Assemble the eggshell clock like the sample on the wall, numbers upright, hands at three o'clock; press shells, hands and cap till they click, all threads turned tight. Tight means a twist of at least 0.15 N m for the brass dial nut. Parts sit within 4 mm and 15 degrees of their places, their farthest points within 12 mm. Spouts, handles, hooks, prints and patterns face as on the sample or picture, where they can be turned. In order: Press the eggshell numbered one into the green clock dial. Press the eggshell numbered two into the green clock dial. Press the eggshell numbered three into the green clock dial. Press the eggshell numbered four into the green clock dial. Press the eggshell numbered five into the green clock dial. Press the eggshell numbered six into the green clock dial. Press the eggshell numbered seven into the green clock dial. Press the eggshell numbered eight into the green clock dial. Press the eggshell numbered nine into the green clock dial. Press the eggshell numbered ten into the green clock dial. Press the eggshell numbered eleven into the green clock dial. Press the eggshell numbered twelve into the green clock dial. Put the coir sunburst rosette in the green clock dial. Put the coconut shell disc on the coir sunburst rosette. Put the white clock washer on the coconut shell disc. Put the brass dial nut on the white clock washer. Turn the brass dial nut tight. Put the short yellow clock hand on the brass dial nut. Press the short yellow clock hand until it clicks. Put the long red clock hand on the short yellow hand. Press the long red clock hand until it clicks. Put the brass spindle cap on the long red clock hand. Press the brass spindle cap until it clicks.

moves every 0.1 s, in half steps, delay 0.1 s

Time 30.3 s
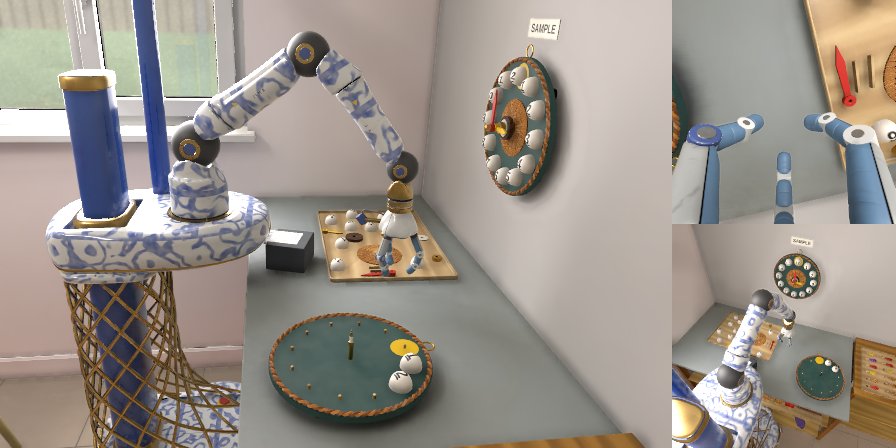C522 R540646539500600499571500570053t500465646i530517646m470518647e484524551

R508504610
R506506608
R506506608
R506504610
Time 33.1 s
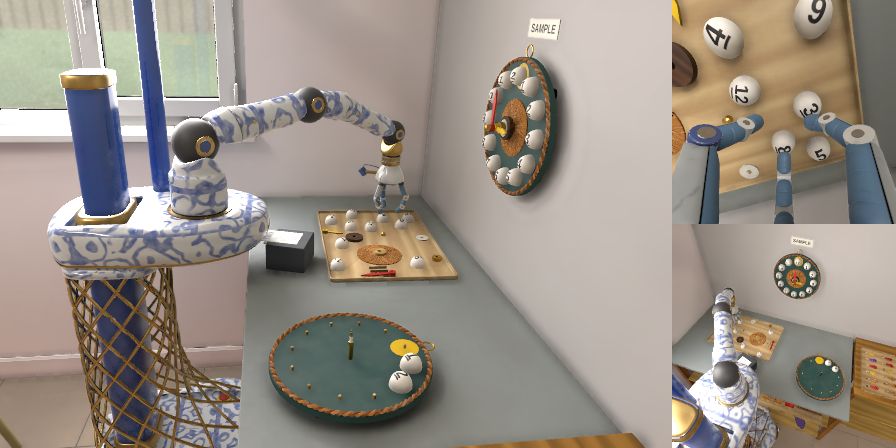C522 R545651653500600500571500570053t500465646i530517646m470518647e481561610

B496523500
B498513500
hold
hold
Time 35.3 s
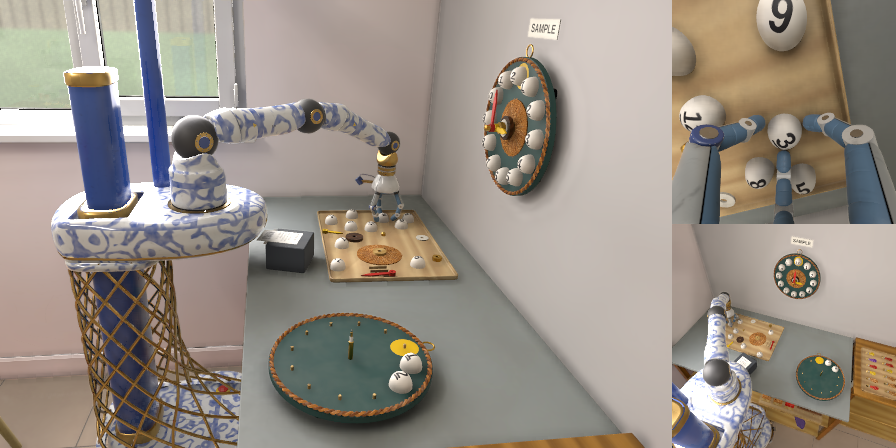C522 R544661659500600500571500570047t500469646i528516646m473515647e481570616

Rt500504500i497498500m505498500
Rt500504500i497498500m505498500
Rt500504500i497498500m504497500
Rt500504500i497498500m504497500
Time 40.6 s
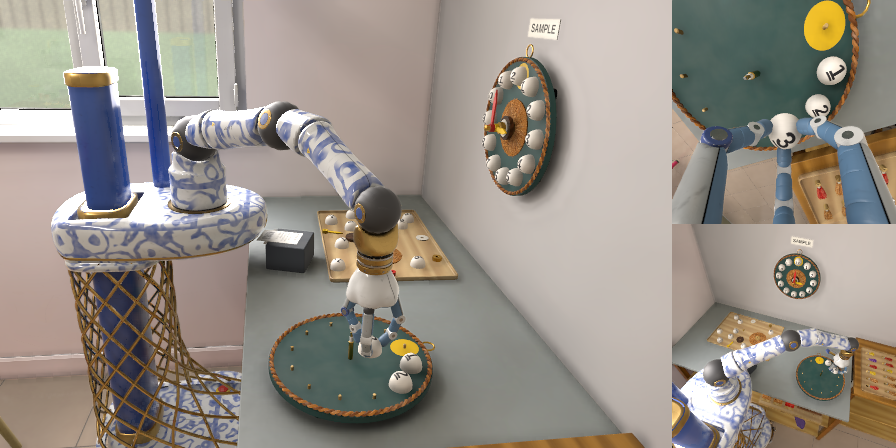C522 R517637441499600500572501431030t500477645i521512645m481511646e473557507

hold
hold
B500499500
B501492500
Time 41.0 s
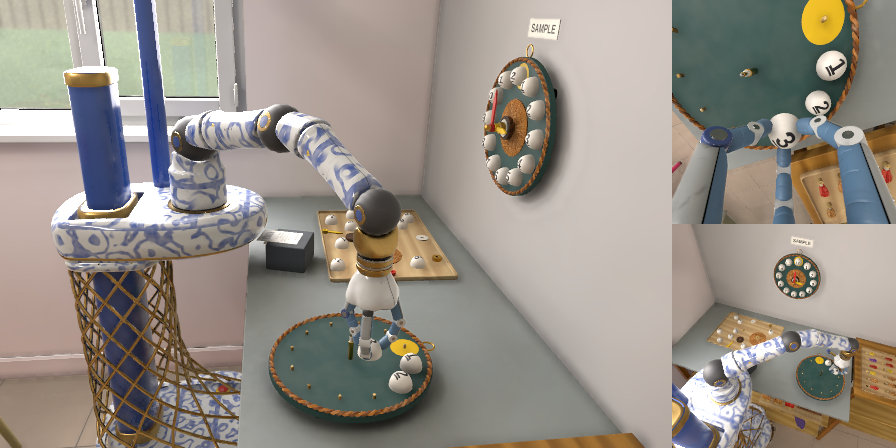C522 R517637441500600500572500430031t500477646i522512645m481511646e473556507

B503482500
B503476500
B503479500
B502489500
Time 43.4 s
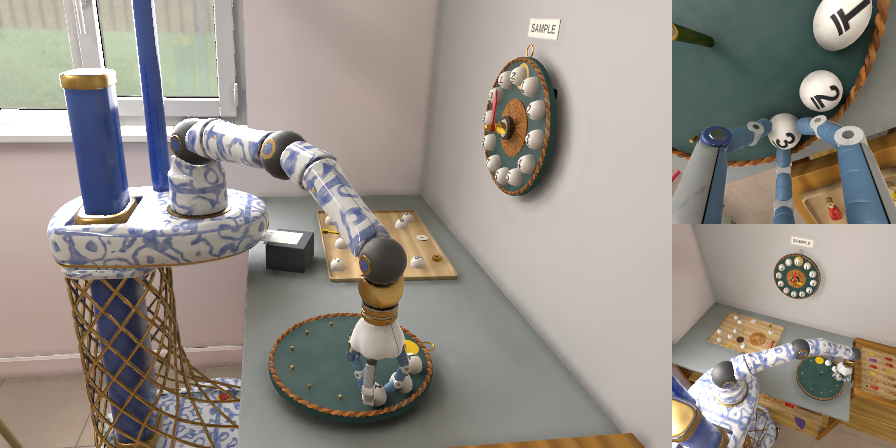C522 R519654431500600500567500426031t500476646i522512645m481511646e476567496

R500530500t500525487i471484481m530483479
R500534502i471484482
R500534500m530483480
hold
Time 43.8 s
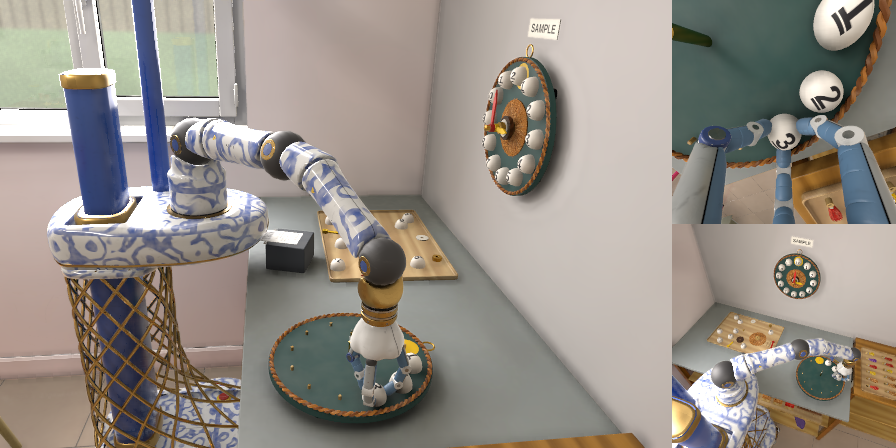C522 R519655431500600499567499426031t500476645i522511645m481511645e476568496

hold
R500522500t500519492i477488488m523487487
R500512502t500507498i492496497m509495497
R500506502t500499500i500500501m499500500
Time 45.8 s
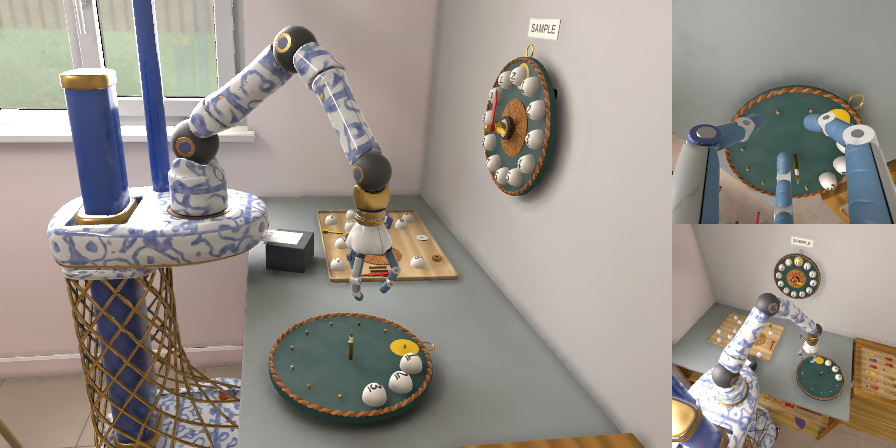C522 R518636495500600500550499414054t500465646i530517646m470518647e478520542

R496512606500510500500
R496512606502510500500
R498512606502508502500
R500510606502508502500
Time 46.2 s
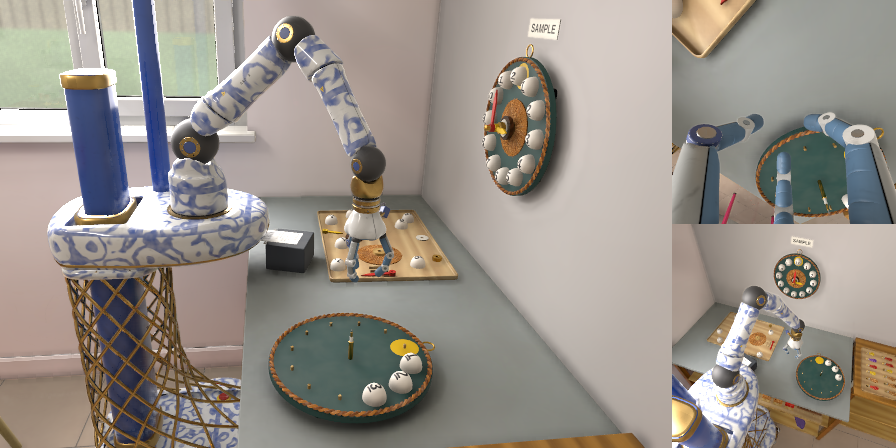C522 R518638515500600499544499410054t500465646i530517646m470518647e476516552

R498510606502510500500
R496512604500510500500
R498512604500508500500
R498510606502508500500e487502564
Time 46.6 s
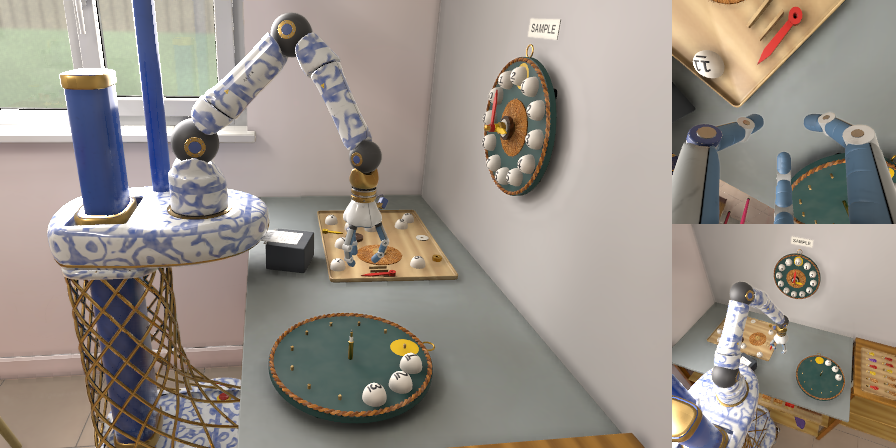C522 R518641542500600499537499407054t500465646i530517646m470518647e473515568

R498510606502510500500e485506566
R496512608500510500500e485508562
R498512606500510500500e485508558
R498510606502510500500e483512558
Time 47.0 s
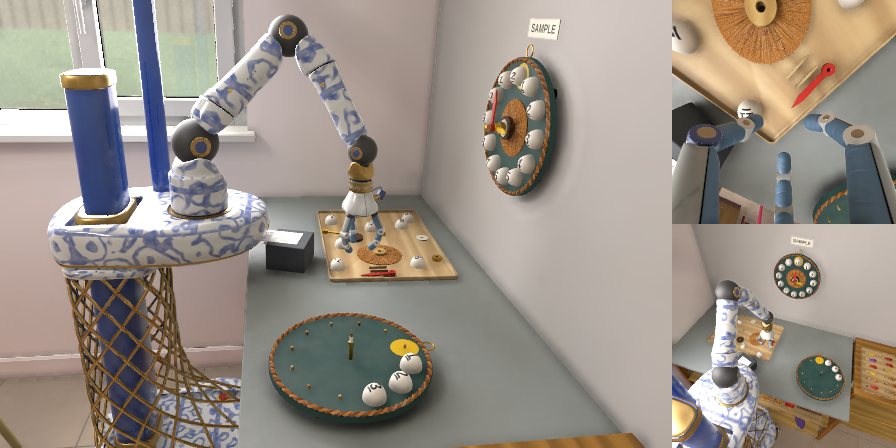C522 R517644566500600499530499405054t500465646i530517646m470518647e470516583

R496510604502508500500
R496512604500508500500
R498512606500510500500
R498510606502510500500
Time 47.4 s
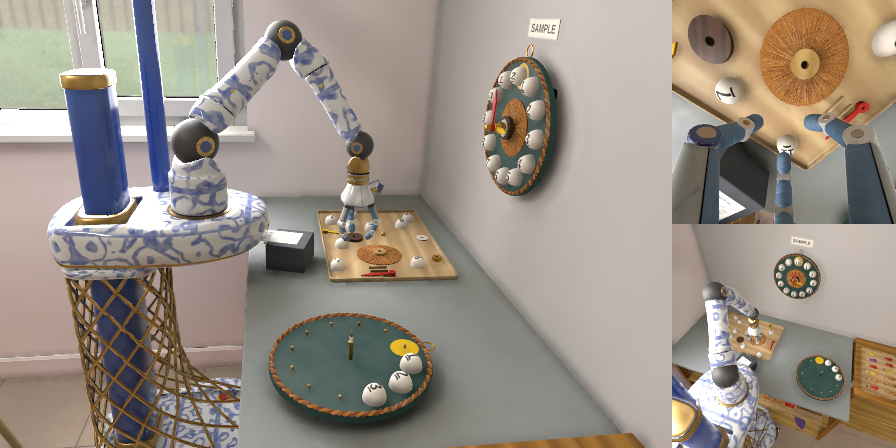C522 R517646586500600499524499403054t500465646i530517646m470518647e466519593

R498510604502508500500
R498512604502508500500
R498512604502510500500
R496510604502510500500
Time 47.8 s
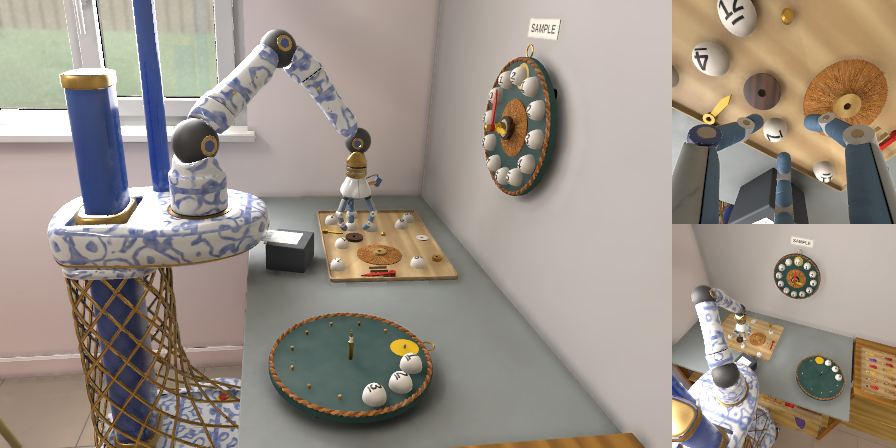C522 R517649613500600500516500401054t500465646i530517646m470518647e461527608

R496510604500508500500
R498510594500508498500
R498508578502510498500
R499506556502510500500
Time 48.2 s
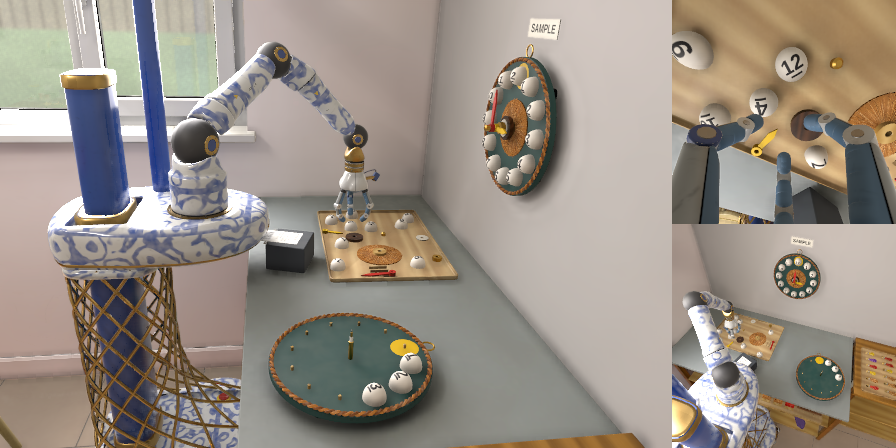C522 R516651632500600499510499400054t500465646i530517646m470518647e457533616

R501504534502508500500
R500500516
hold
R500500500
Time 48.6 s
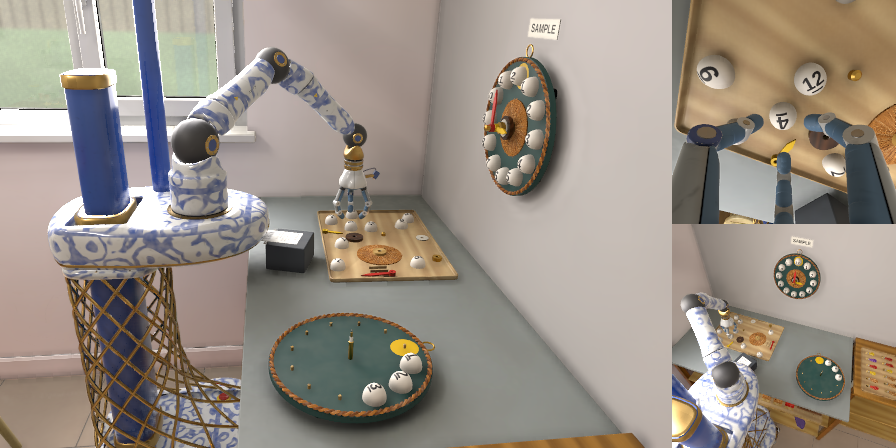C522 R516651638500600500505500400054t500465646i530517646m470518647e456537619

R500500500500502500500
hold
R500500500500500500500
R502504500
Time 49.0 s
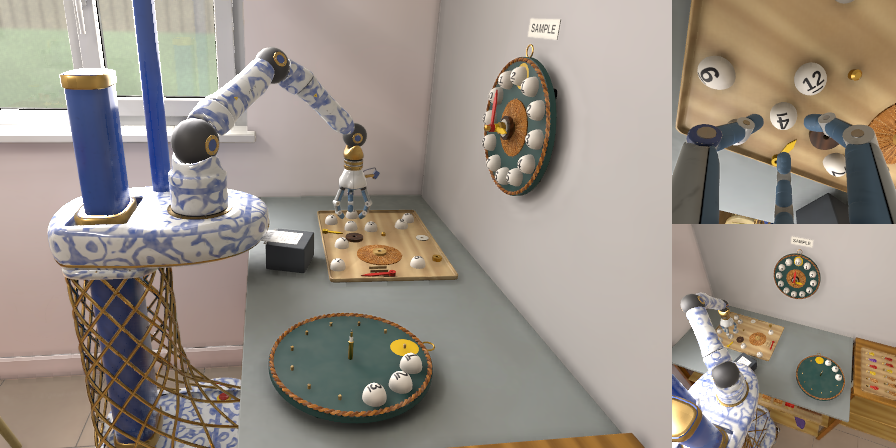C522 R516651638500600500504500400054t500465646i530517646m470518647e456537619

R502524500
R500544502
R500544502
R500534500
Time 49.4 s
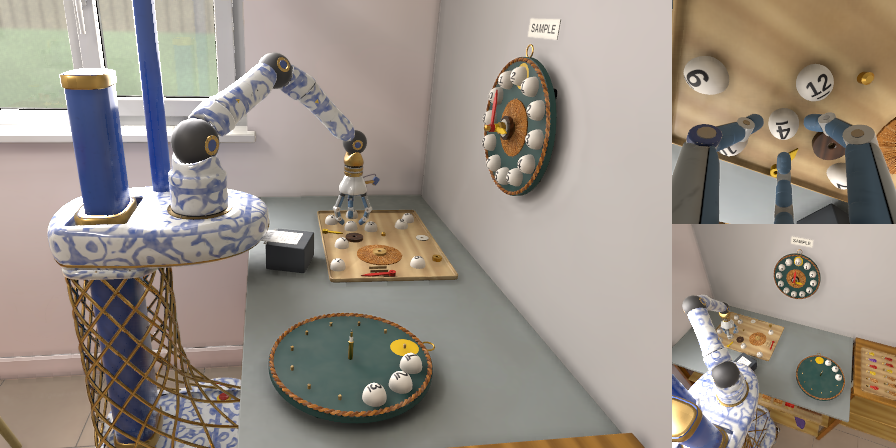C522 R516659639500600500504500400054t500465646i530517646m470518647e458542621

R500518498
R500504500
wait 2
Rt500503500i498499500m502499500
Rt500505500i496498500m504498500
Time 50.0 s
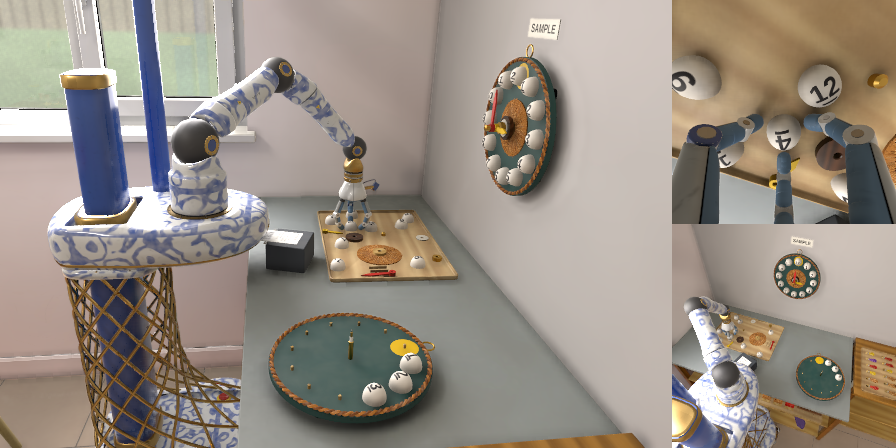C522 R516661639500600500504500400053t500466646i530517646m470517647e459544621

hold
Rt500505500i496498500m504498500
Rt500505500i496498500m504497500
Rt500505500m504497500
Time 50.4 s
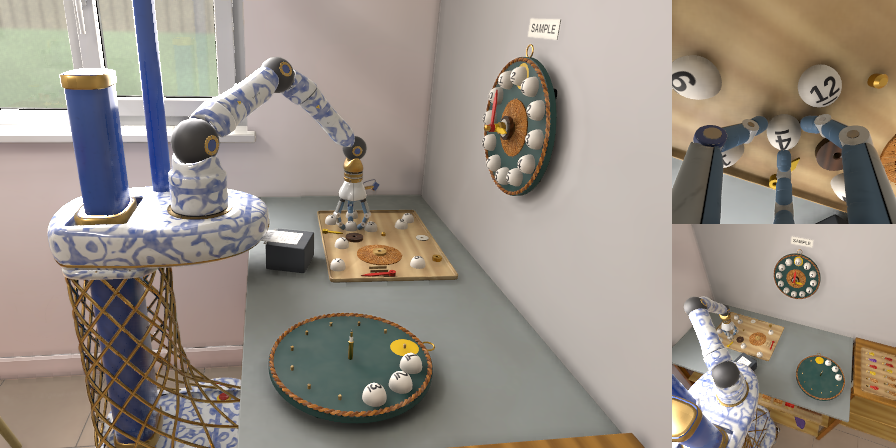C522 R516661639500600500504500400042t500472646i525515646m474515647e459544621

Rt500505500i497498500m504497500
Rt500505500i497498500m504498500
Rt500499500i496498500m505498500
Rt500509496i489493495m512493494
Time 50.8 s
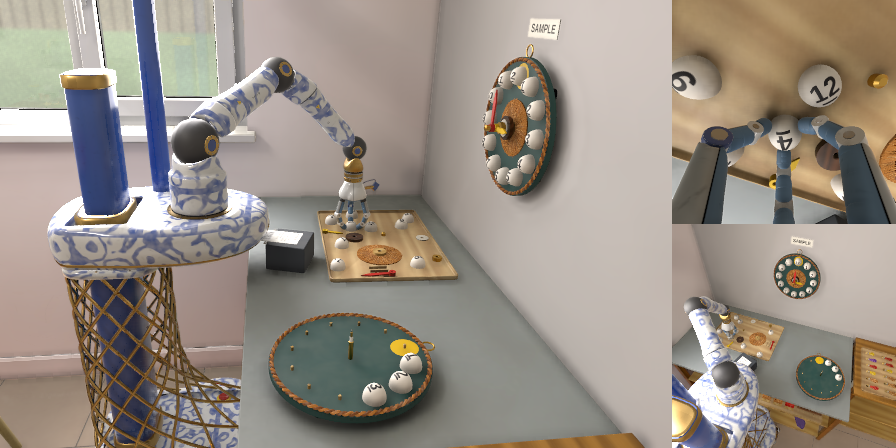C522 R516661639500600500504500400035t500476647i523513647m478513647e459544621

Rt500519491i477487487m523486486
Rt500527486i469483479m531482478
R500496500m530483480
R500476498
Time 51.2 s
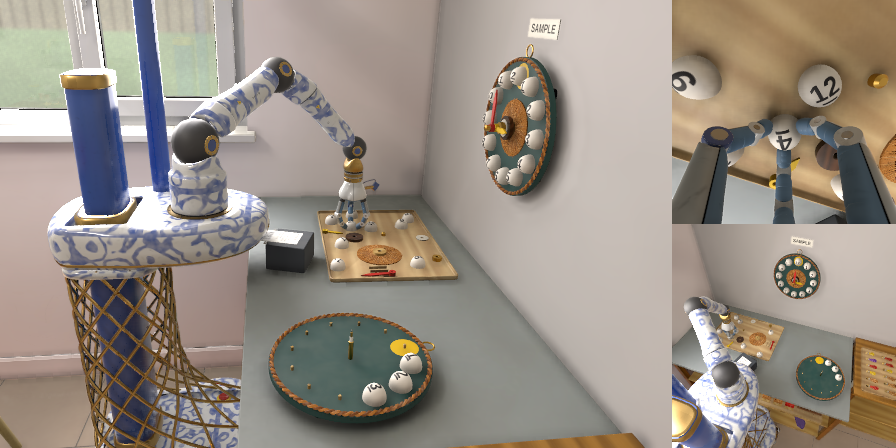C522 R516661639500600500504500400030t500478646i521512645m480512646e459543621

R500454490500498500500t500524487i470483481
R497446462500484500500
R496452430500470500500e497442464
R496466408500464500500
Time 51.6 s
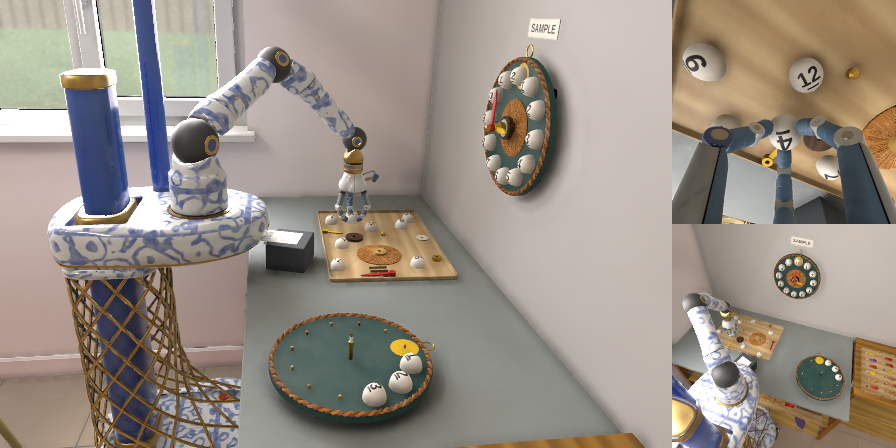C522 R516651631500600500516500401030t500478645i521512645m480512646e457533616

R496482398498462500500
R496488394498462500500
R494488394500462502500
R494488394500462502500
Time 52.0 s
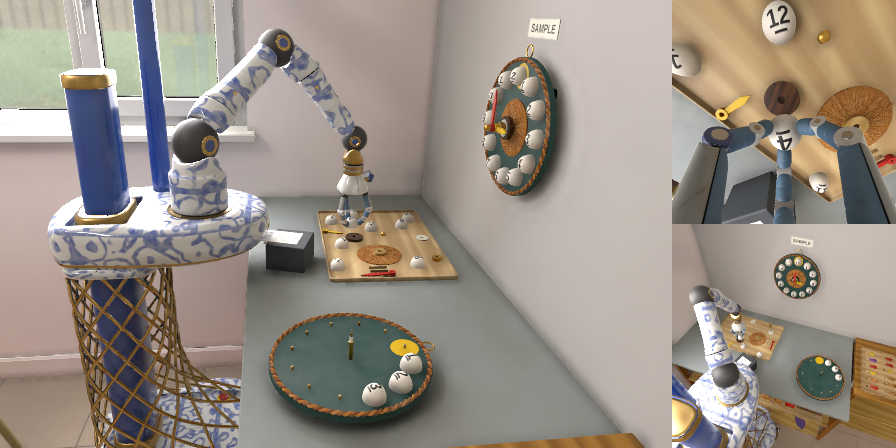C522 R514647608500600501544500410030t500478645i521512645m480512646e462522602

R496488394498464500500
R496488394498464500500m529482480
R494488394498462500500
R494490394498462500500
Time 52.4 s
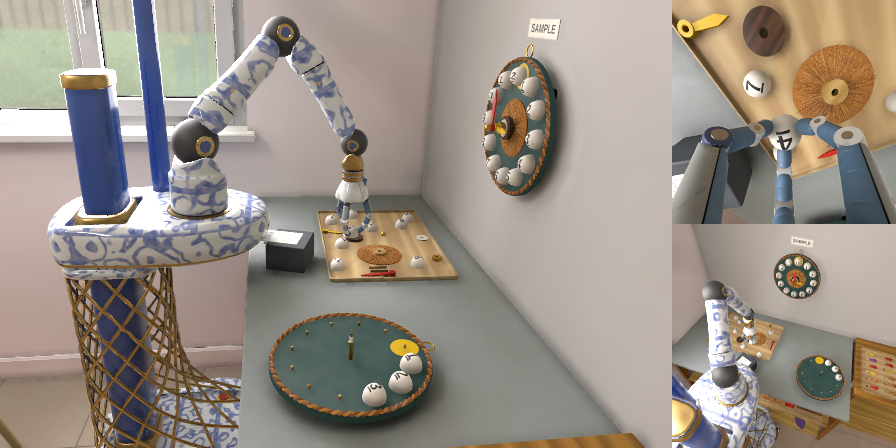C522 R513645584500600500567500426030t500478645i521512645m480512646e466515587

R496490396498464500500
R496488396500462500500
R496488394500462500500
R494488394498464502500
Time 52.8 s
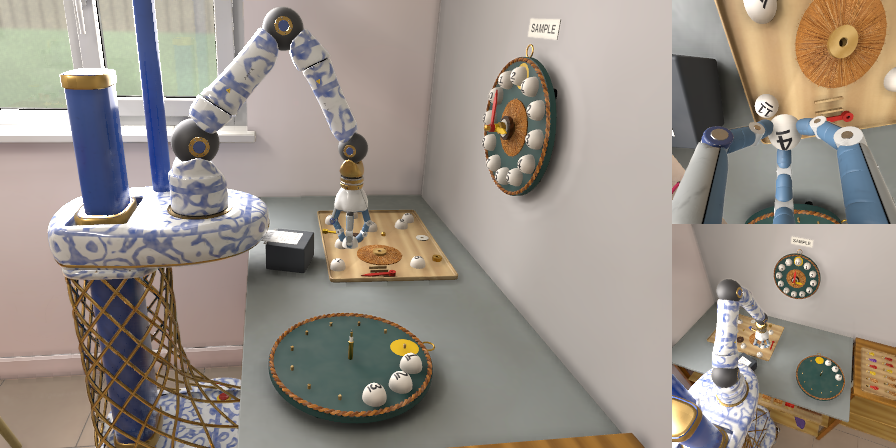C522 R512643564501600501584500446030t500478645i521512645m480512646e468512575

R494488396498464502500
R494490396498462500500
R496488394498462500500
R496488394500464500500m528481480
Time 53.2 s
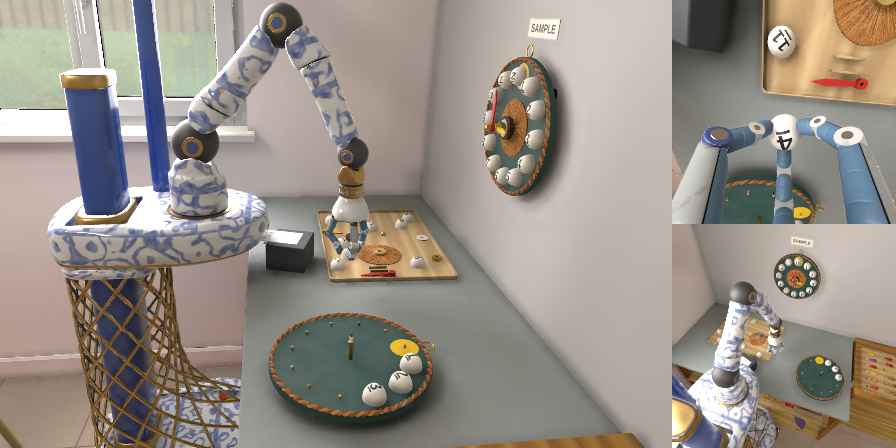C522 R510640540500600500596500471030t500478645i521512645m480512646e468510559

R494488394500464500500
R494488394498462500500
R496488396498462500500e497506448
R496490396498462500500
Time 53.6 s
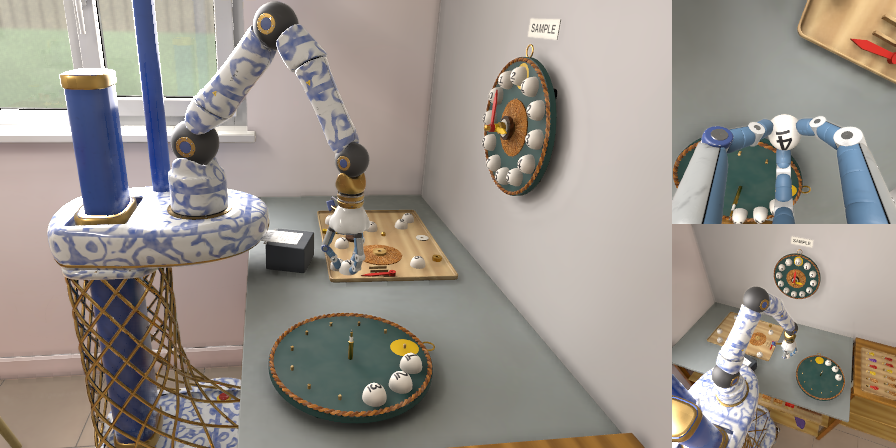C522 R509638517500600500600500500030t500478646i520512645m480511646e467510544

R496490394498464500500
R494488394498464500500
R494488396500462500500
R494488396500462500500
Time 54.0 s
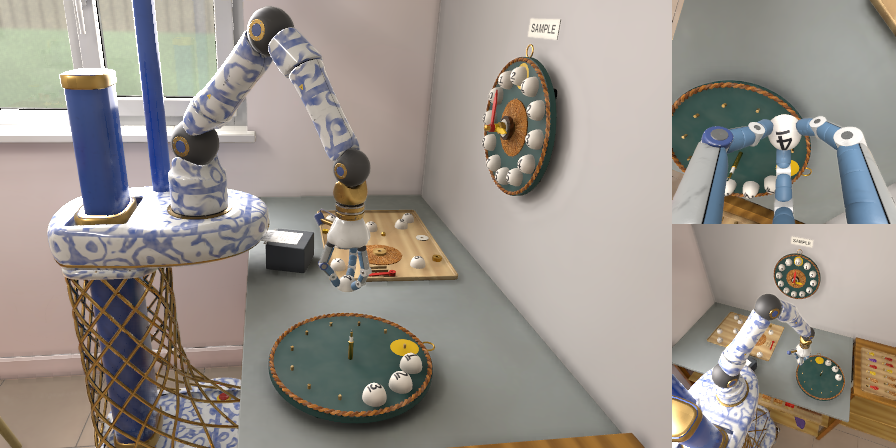C522 R508635491500600500595500532030t500478646i520512645m479511646e465513527

R494490396498464498500
R494490394498464498500
R494492396498462500500
R496496396498462500500
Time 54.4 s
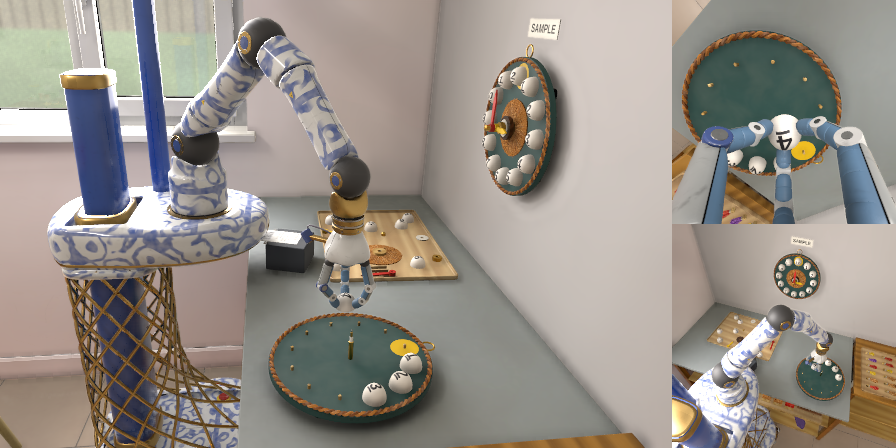C522 R506633467500600500582500558030t500478646i520512645m479511646e463519514

R496498396498464500500
R494504396500464498500
R494510398500464498500
R494516408498464500500
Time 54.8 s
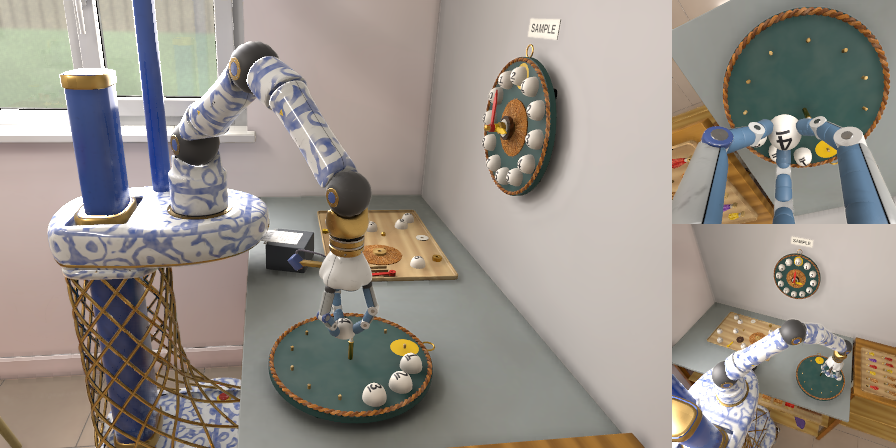C522 R505634444500600501562499578030t500478646i520512645m479511646e461531499

R496518424498464500500
R499514446498462498500
R499508466498466498500
R500502484498480498500
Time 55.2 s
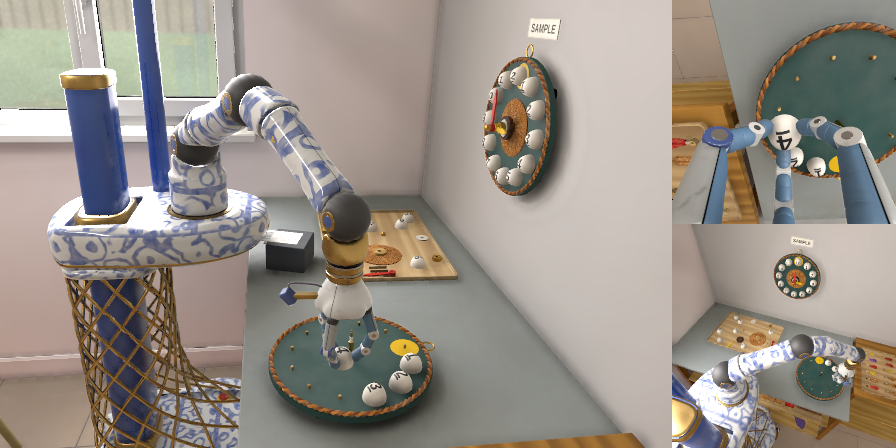C522 R504637432500600501541499591030t500478646i520512645m479511646e460541492

R500500496
hold
R500500500498500500500
hold
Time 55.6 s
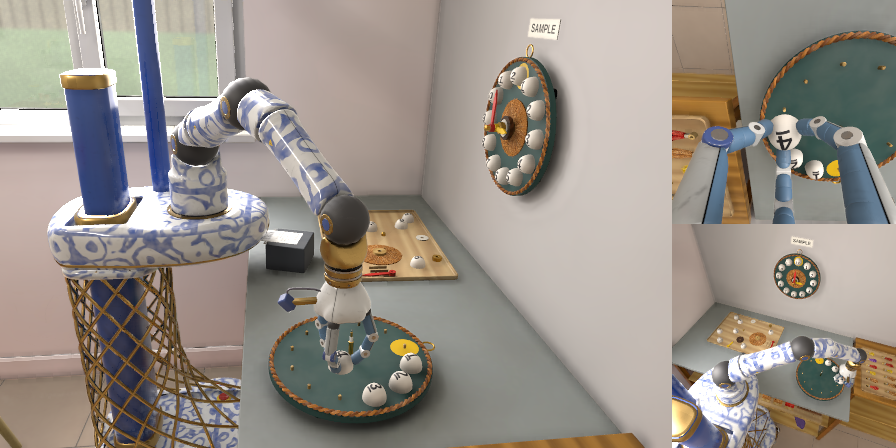C522 R504637430500600500536500593030t500478646i520512645m479511646e459542491

R502498502500500500500
hold
R500502500
R500518500
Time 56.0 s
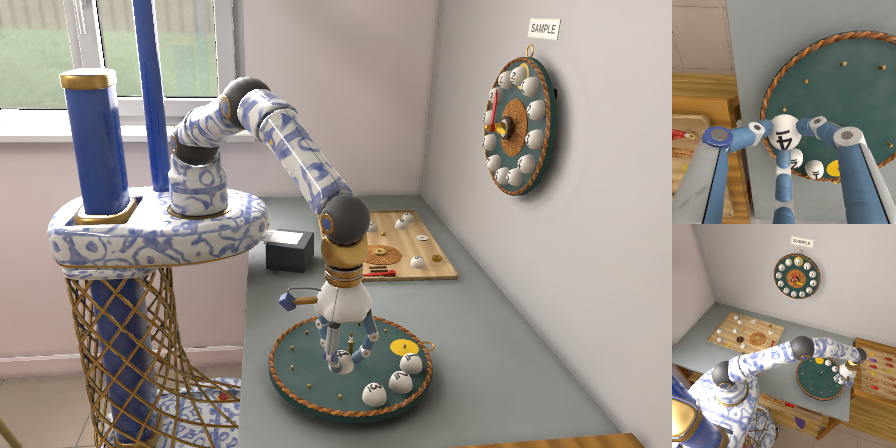C522 R504637430500600500536500593030t500478646i520512645m479511646e460542491

R500536500
R502550500500502500500
R502556500
R500546502
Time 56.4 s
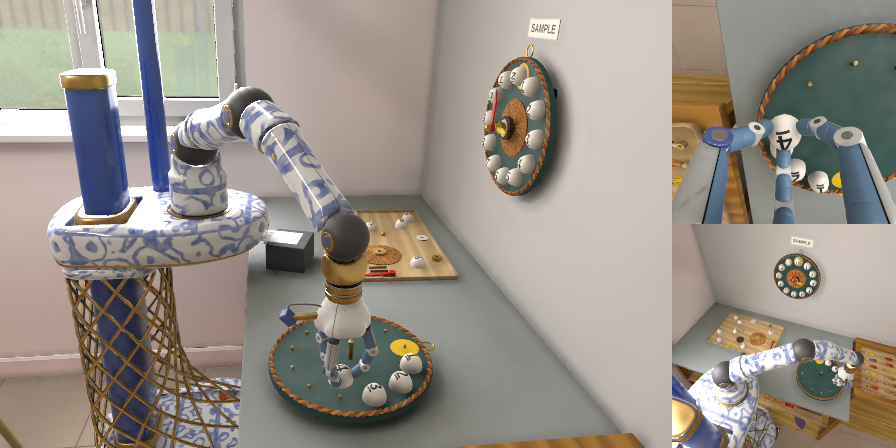C522 R504646430500600500536500593030t500478646i520512645m479511646e461546490

R500530502500502500500
R500520500i471482480m529483481
R500518500
R500516500
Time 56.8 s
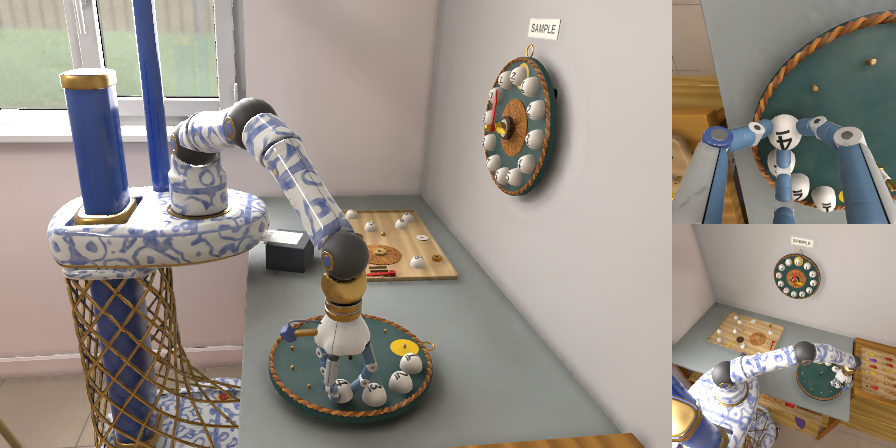C522 R504653430500600500537500593030t500478646i521512645m480511646e462551488

R500516500
R500518500
R500522502
R500528502
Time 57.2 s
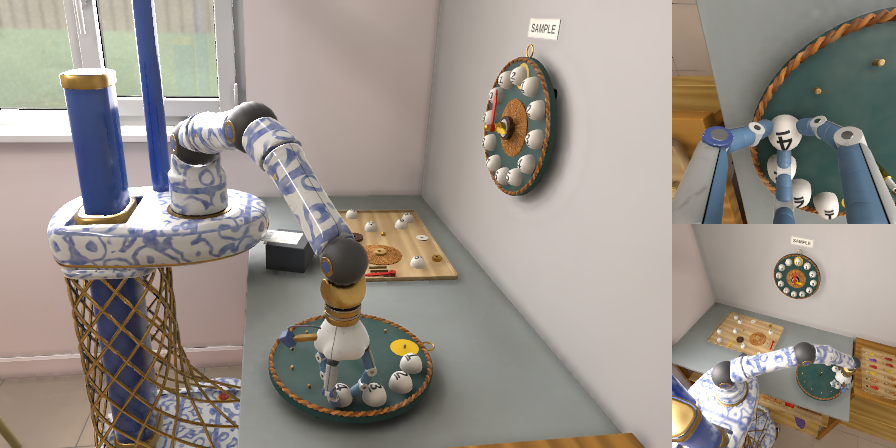C522 R504655430500600499537500593030t500478645i521512645m480512645e462553488

R500532502i471483481m530483480
R500534502
hold
hold
R500522502t500512495i484491493m516490492
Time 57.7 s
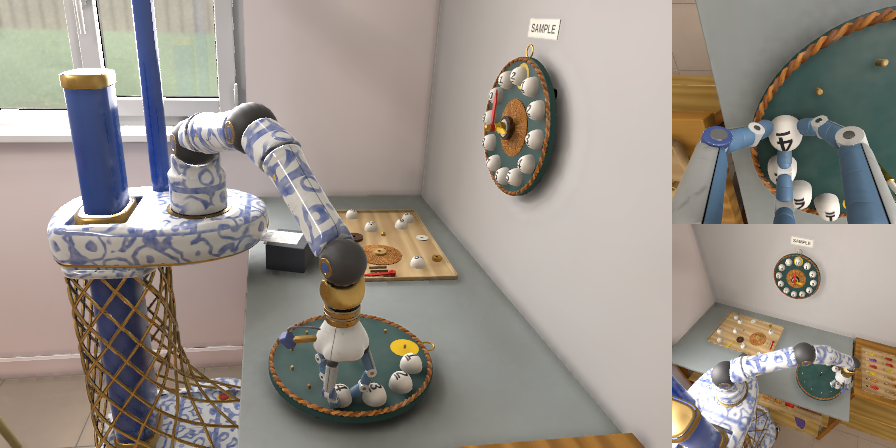C522 R504655430501600499537501593031t500478645i521512644m480512645e462553488

R500512502t500499500i499500500m500499500
R500506502i501500500m499500500
R500496502t500499500i501500500m499501500
R500474502t500499500i501501500m499501500
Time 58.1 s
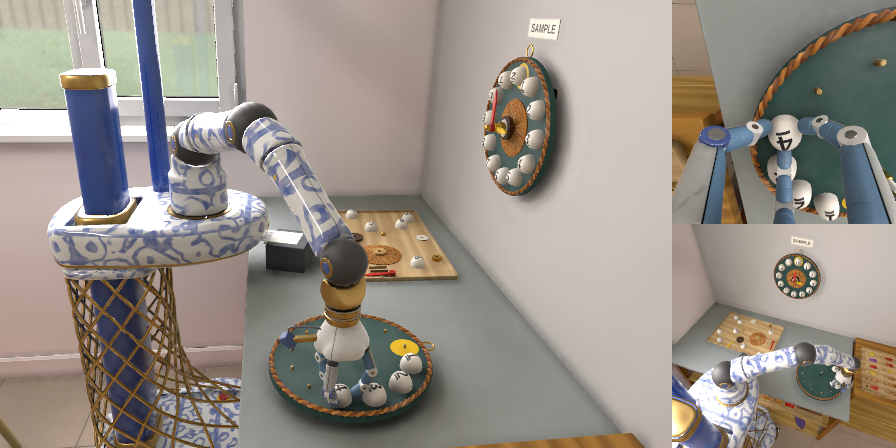C522 R504655430500600500537500593034t500476645i523513645m478513645e462553488

R502452506500498500500t500498500i502501500m499501500
R509432524500494500500t500492501i506504501m493504501
R517424546500492500500t500491501m493504501
R525430567500490500500t500493501i505503501m494503501
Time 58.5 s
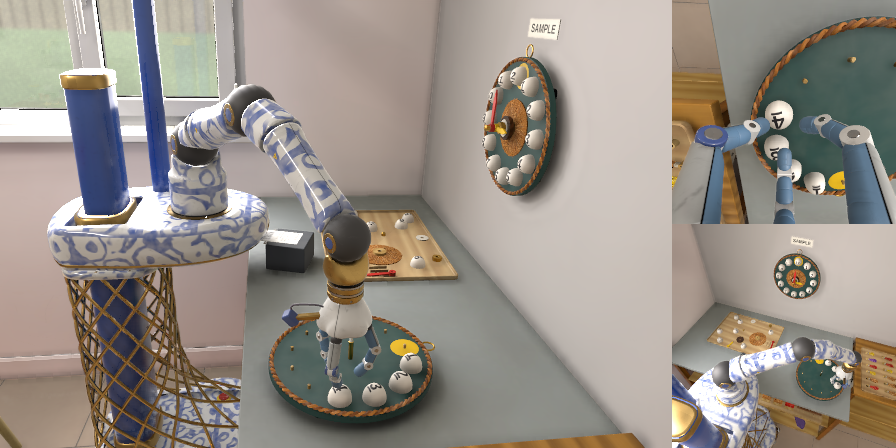C522 R506641436501600499534500594046t500469646i527516645m474516646e461541493

R530446581502490500500
R534468591502490500500t500498500i502501501m498501500e513446552
R536484597502490500500
R536494597502490500500t500499500
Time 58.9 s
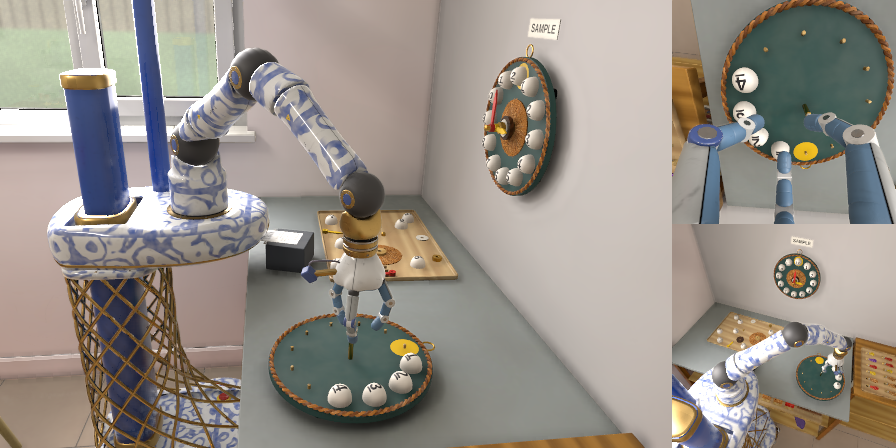C522 R514633455501600500527500596053t500466646i530517646m470517646e463528504

R536500597502490500500
R536506599500490500500
R536508599500490498500
R536508597502490498500
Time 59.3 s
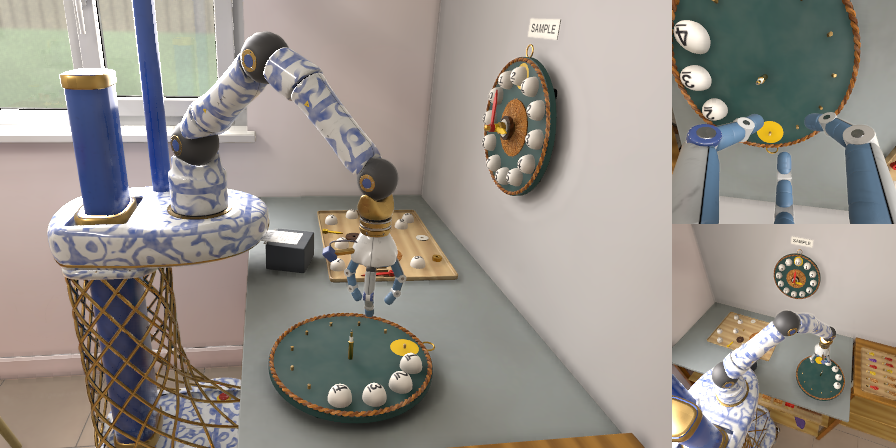C522 R522634477502600500519500598054t500465646i531518647m470518646e466522514

R536510597502490500500
R536512599500490500500
R536512599500490498500
R536512597502490498500
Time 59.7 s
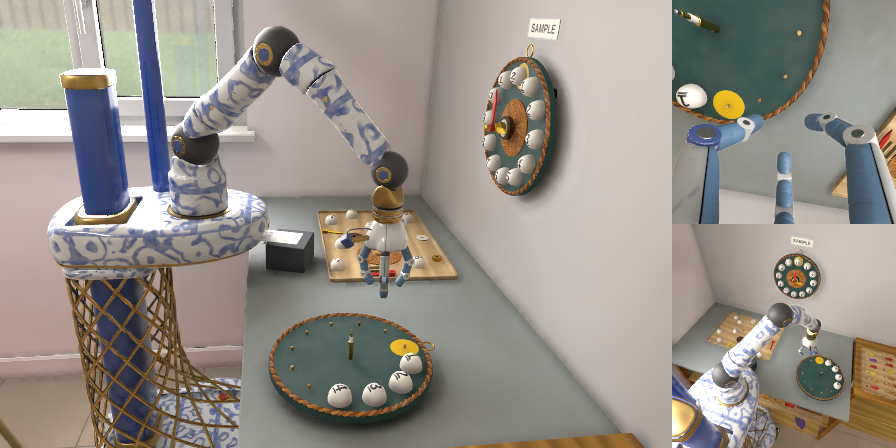C522 R530636499503600500511500599054t500465646i531518647m470518646e471521523

R536512595502490500500
R536512597500490500500
R536512599500490498500
R536510597500490498500
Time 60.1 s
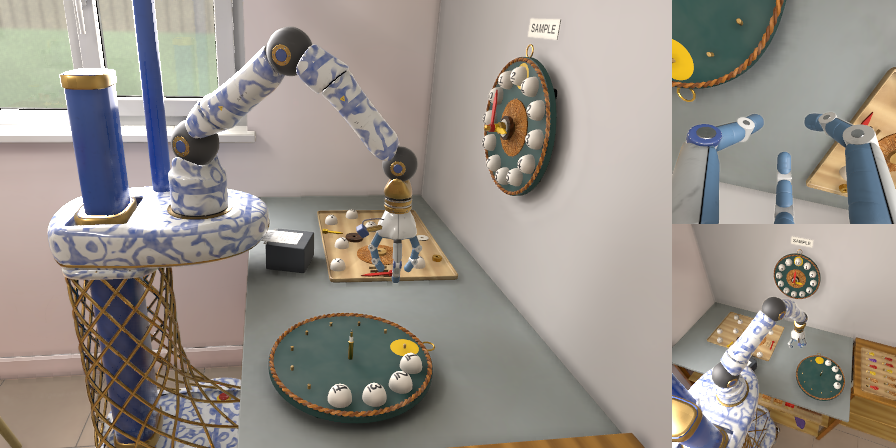C522 R537639518503600500505500600054t500465646i531518647m470518646e476521530

R536510597500490498500
R536512597502490498500
R536512597502490498500
R536512595500490498500
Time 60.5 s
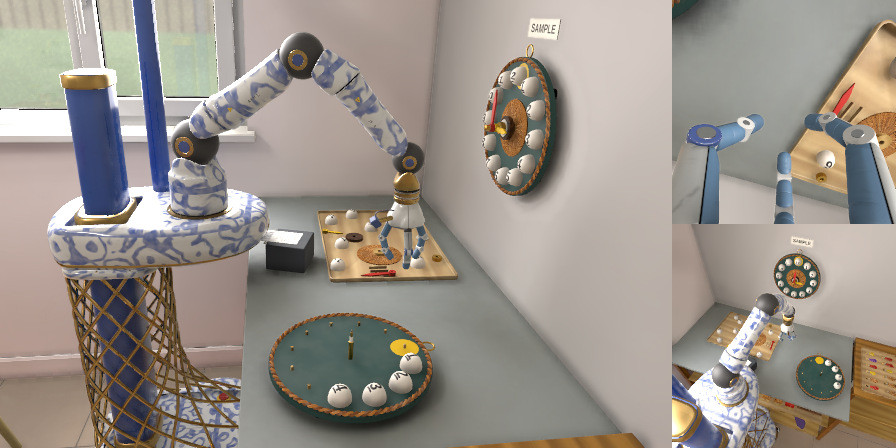C522 R546641540504600501497499600054t500465646i531518647m470518646e481524540

R534512597500490500500
R534512599500490500500
R536510597500490498500e521528558
R536510597500490498500
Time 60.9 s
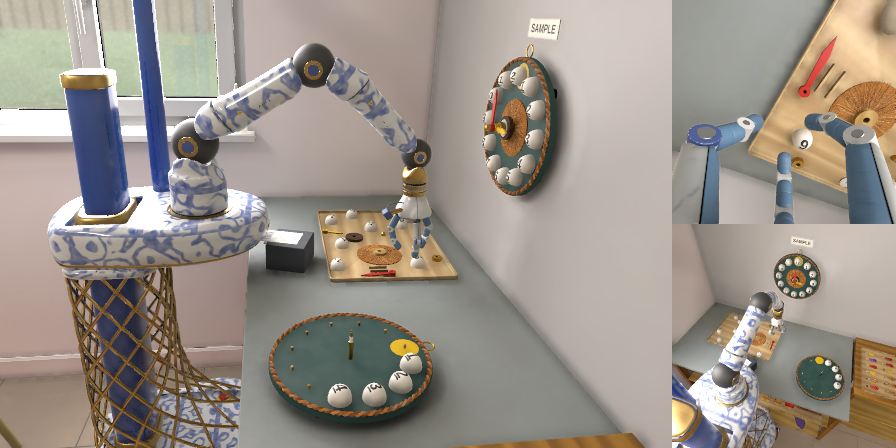C522 R555644564504600501488500599054t500465646i531518647m470518646e488532555

R536512597500490498500
R536512595500490498500
R536512597502490498500
R536512597502490496500
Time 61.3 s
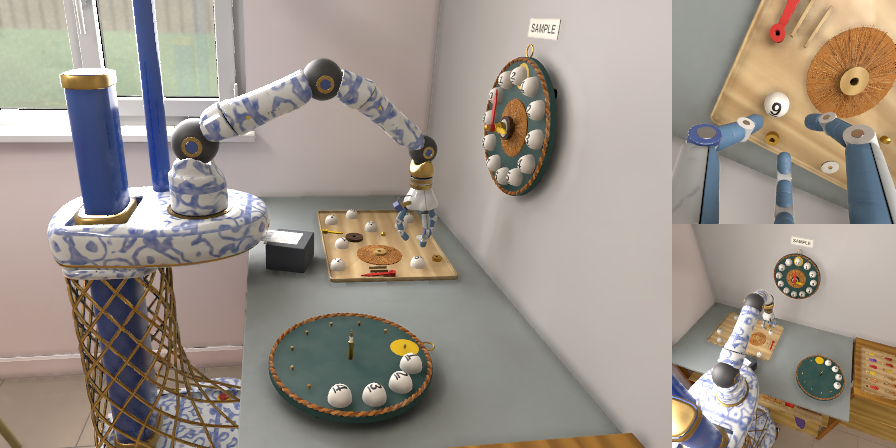C522 R562647583505600501482500598054t500465646i531518647m470518646e492539564

R534512595500490496500
R530510585500490498500
R528508573500490498500
R521506554500490498500
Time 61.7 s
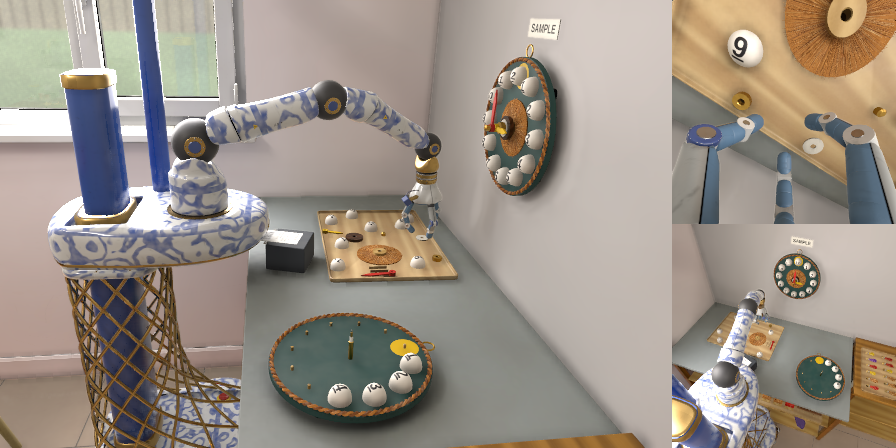C522 R569649603506600501474501597054t500465646i531518647m470518646e495552575

R513504534500490498500
R506502514
R502500502502498498500
hold
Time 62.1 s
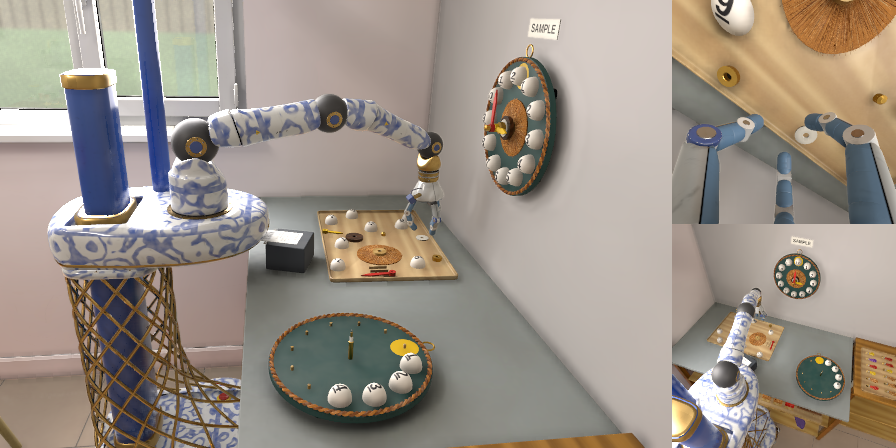C522 R572650609506600501469501595054t500465646i531518647m470518646e496561580

hold
R500500500
B500505500
B500514500
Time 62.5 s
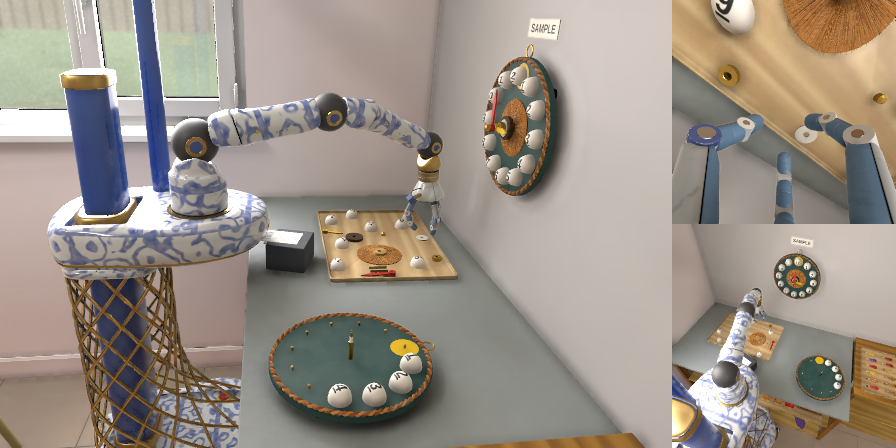C522 R572650609507600502468501595054t500465646i531518647m470518646e496561580

B500524500
B499532500
B499538499
B499543499
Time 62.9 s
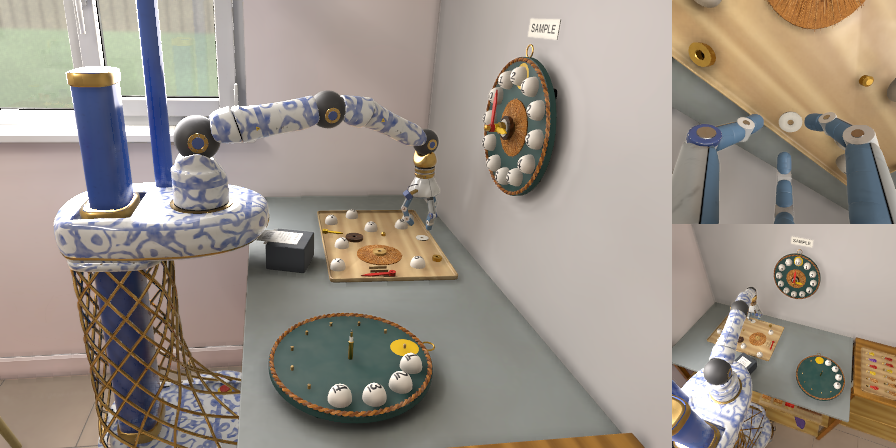C522 R570650621507600502468501595054t500465646i531518647m470518646e495561589

B500547499
B500548500
B499547500
B499544499
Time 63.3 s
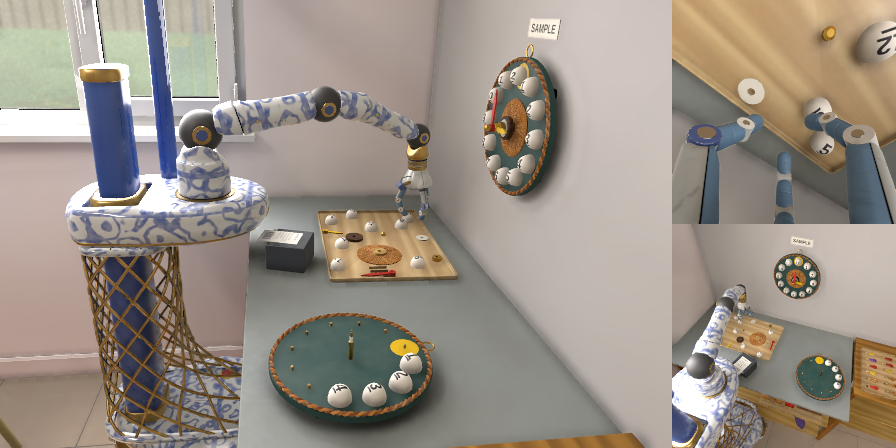C522 R568650641507600501469501595054t500465646i531518647m470518646e492561609

B499538499
B500533500
B500525500
B500516500
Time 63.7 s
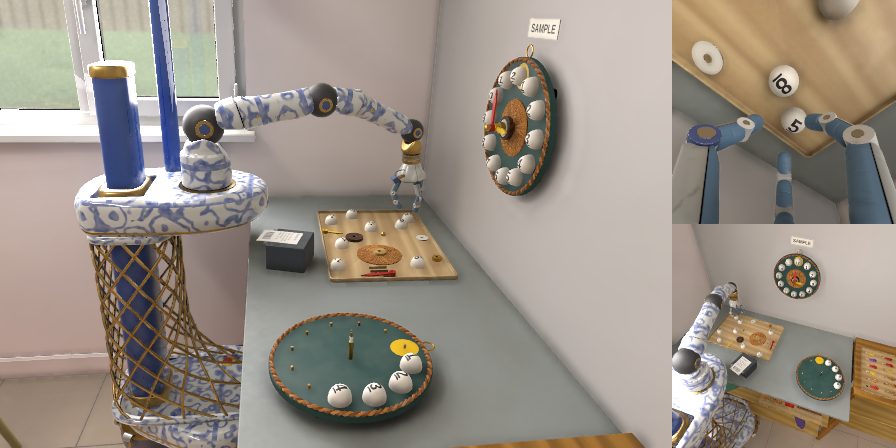C522 R566650657507600501469501595054t500465646i531518647m470518646e490561626

hold
hold
hold
hold
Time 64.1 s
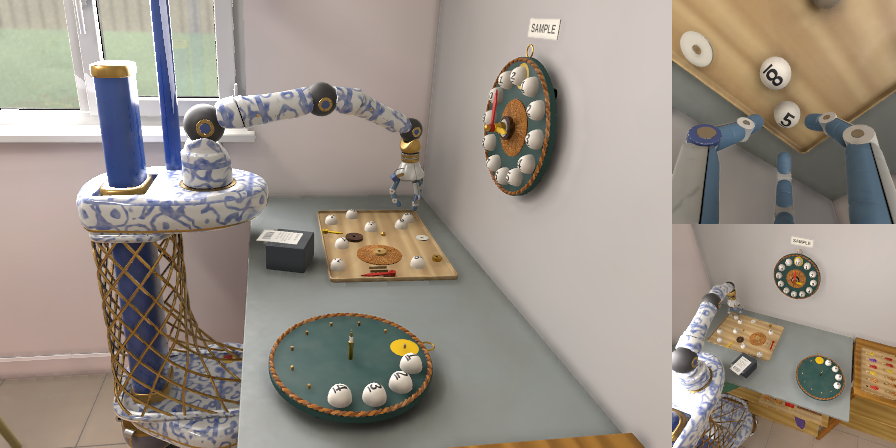C522 R565650659507600501469501595054t500465646i531518647m470518646e490561630

hold
hold
R500514502
R498532504
